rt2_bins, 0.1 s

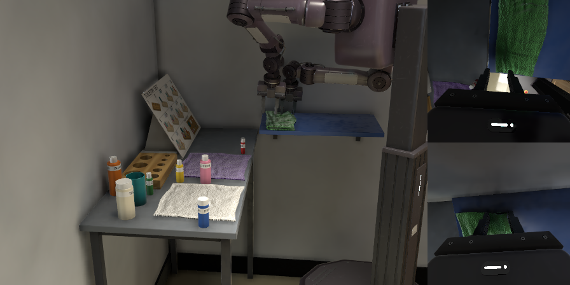R 504 -175 99, 20 -18 -96, -82 -56 -7, 41. L 446 43 162, 18 -13 -98, -83 -56 -7, 40. Base. Camera -704 1630 688, 64 -70 -32, -74 -67 -2

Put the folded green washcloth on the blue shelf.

0 128 128 128 128 128 128 165 128 128 128 128 128 128 162 128 128 128
